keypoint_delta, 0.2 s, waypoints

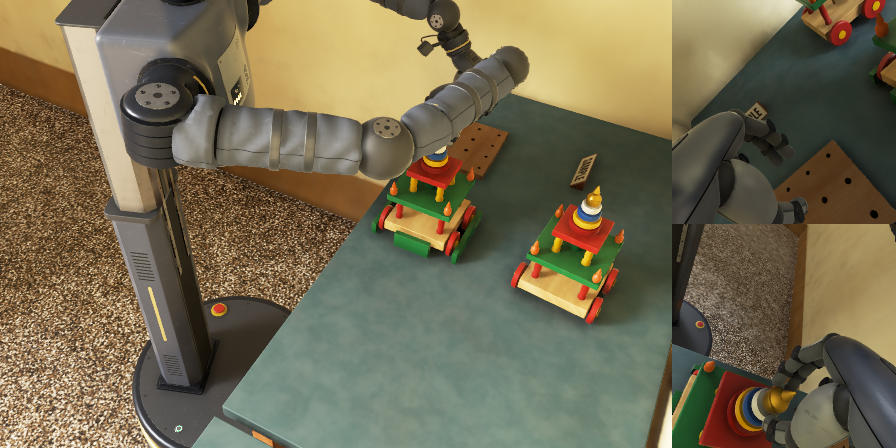R 208 845 1075, 0 100 0, -74 -1 68, 30, tips 15 25 124, 24 69 125, 6 69 125, -10 40 66, -21 39 60. L 313 949 1309, 0 100 0, -79 0 61, 40, tips 15 -19 124, 24 -74 125, 7 -74 125, -10 -40 66, -22 -39 59. Base. Camera 1101, 0 71 70, 100 0 0

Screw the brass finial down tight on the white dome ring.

R498500501508499514498500482t500501500i500499500m500500500r500500500l500500500 L500500500503499497496499503t500500500i500499500m500499500r500500500l501500500 B500500500
